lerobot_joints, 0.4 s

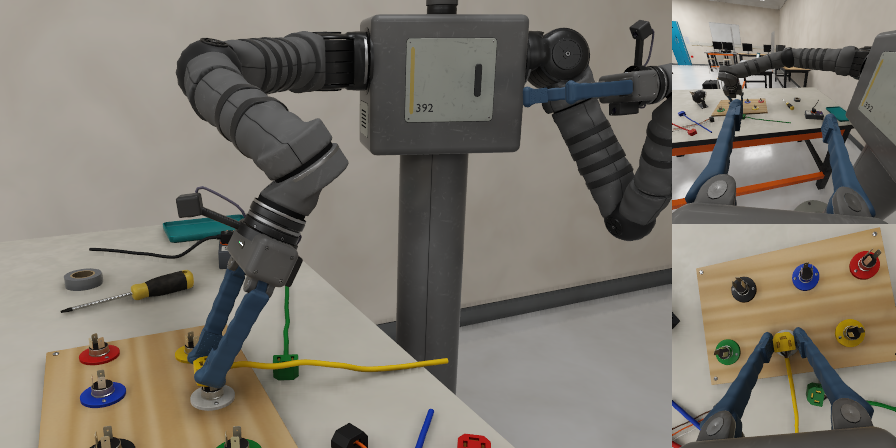R joints 89 38 -106 67 -141 98 78, 679 -431 57, 14 -45 -88, -96 -28 -1, 31. L joints 12 23 15 141 -101 99 -62, 327 103 323, 8 -99 -7, -99 -7 -11, 124. Camera 1303 -350 389, -96 10 -27, 10 99 -1
{"right_j1.pos": 89.3, "right_j2.pos": 38.1, "right_j3.pos": -106.4, "right_j4.pos": 67.0, "right_j5.pos": -141.4, "right_j6.pos": 97.5, "right_j7.pos": 78.2, "right_grip.pos": 25, "left_j1.pos": 12.0, "left_j2.pos": 22.6, "left_j3.pos": 14.6, "left_j4.pos": 141.3, "left_j5.pos": -101.1, "left_j6.pos": 99.5, "left_j7.pos": -61.7, "left_grip.pos": 100}

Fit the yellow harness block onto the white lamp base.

{"right_j1.pos": 88.3, "right_j2.pos": 37.7, "right_j3.pos": -106.3, "right_j4.pos": 66.2, "right_j5.pos": -141.2, "right_j6.pos": 96.9, "right_j7.pos": 78.3, "right_grip.pos": 0, "left_j1.pos": 12.1, "left_j2.pos": 22.6, "left_j3.pos": 14.5, "left_j4.pos": 141.3, "left_j5.pos": -101.1, "left_j6.pos": 99.5, "left_j7.pos": -61.7, "left_grip.pos": 100}
